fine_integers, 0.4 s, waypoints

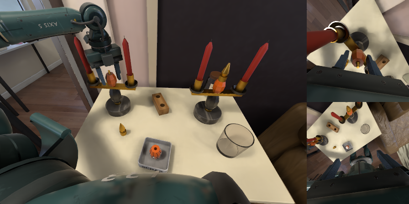R 351 -34 492, 0 0 -100, 0 -100 0, 110. L 409 370 168, 0 -1 -100, 87 -50 0, 52. Base. Head 26 45. Camera 103 35 456, 64 31 -70, 43 -90 0
35074,-3400,49155,31411,7,-1,11000,40876,36955,16842,27150,15639,-83,5235,0,0,0,4495,7802

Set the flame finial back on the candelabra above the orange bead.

35065,-3403,49165,31411,7,0,11000,40870,36956,18943,27116,15702,-82,5235,-24,2,0,4495,7800
